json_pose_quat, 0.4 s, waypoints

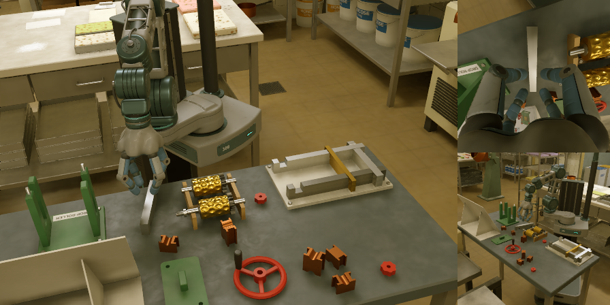R 225 -355 94, 12 -12 -99, 99 -4 12, 41, tips 0 -30 158, 31 0 158, 0 30 157, -30 0 157. Base. Camera 1043 -877 817, -58 59 -56, 73 68 -5
{"arm": {"position": [0.225, -0.355, 0.094], "rotation": [0.085, 0.720, 0.689, -0.001], "gripper": 0.041, "thumb": [0.000, -0.030, 0.158], "index": [0.031, 0.000, 0.158], "middle": [0.000, 0.030, 0.157], "ring": [-0.030, 0.000, 0.157]}, "base": [0.000, 0.000, 0.000]}

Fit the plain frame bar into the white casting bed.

{"arm": {"position": [0.222, -0.355, 0.074], "rotation": [0.088, 0.720, 0.688, -0.003], "middle": [0.000, 0.031, 0.157]}}
